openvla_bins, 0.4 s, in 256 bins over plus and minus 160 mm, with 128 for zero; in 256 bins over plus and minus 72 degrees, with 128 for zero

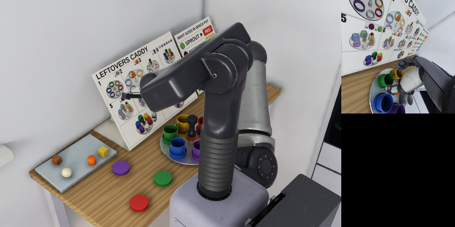R -46 -4 1302, 1 79 61, 21 -60 77, 51, tips 13 8 104, 20 71 105, 5 71 105, -8 34 55. Base. Camera 950, 0 -79 -61

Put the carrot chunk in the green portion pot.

59 147 105 128 112 116 161 128 128 128 128 128 128 128 128 128 128 128 128 128 128 128
